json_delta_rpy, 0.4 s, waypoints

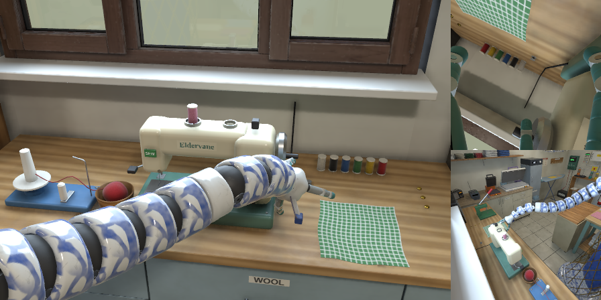R 1029 -55 139, 73 32 -60, -43 90 -6, 142, tips 0 -82 146, 71 41 147, -67 40 148. Camera 293 -733 796, 51 71 -48, 81 -59 -1

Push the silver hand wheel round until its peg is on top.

{"arm": {"position": {"x": -3.7, "y": -4.3, "z": 25.1}, "rotation": {"roll": 0.1, "pitch": 0.1, "yaw": -0.1}, "thumb": {"thumb_x": 0.0, "thumb_y": 0.1, "thumb_z": -0.7}, "index": {"index_x": -0.7, "index_y": -0.1, "index_z": 0.5}, "middle": {"middle_x": -9.4, "middle_y": 1.2, "middle_z": -4.1}}}
